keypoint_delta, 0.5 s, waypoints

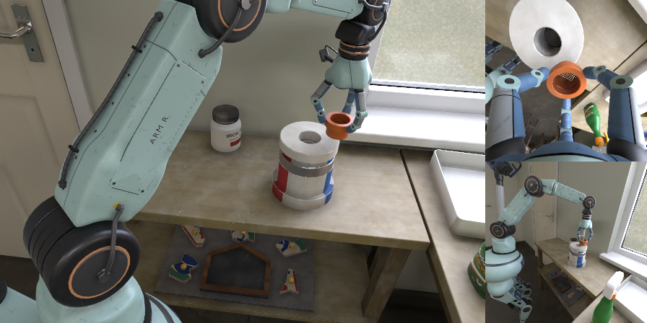R 230 451 727, 1 100 -1, 100 -1 -7, 59, tips 0 -37 146, 33 19 146, -33 19 146. Base. Camera 693, 2 62 78, 100 -3 0

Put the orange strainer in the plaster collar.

R447517526511498500482501503t500507498i489494497m512494497 B501500500
